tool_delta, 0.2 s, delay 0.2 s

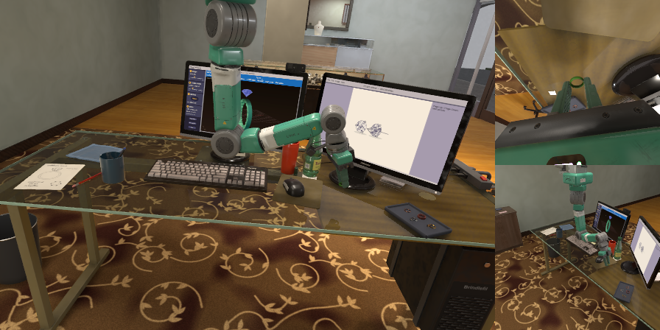R 349 441 935, 33 94 4, -10 -1 100, 26. Base. Camera 528, 3 40 92, 100 -7 0

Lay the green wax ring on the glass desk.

R563409476511500528499 B500500500
